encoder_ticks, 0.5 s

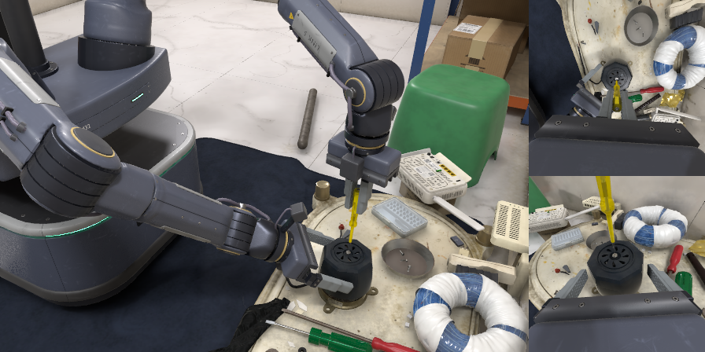R joints 19 107 30 64 150 25 -49, 622 45 140, 70 51 -50, 59 -81 0, 110. L joints -3 85 20 40 136 -66 105, 640 60 285, 0 0 -100, 98 -22 0, 13. Torso joints 38. Camera 784 -571 790, -37 72 -58, 89 46 0
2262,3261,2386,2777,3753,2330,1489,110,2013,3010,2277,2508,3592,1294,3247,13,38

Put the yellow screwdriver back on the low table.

2297,3207,2362,2892,3761,2381,1475,70,2010,2978,2283,2532,3591,1280,3242,0,38
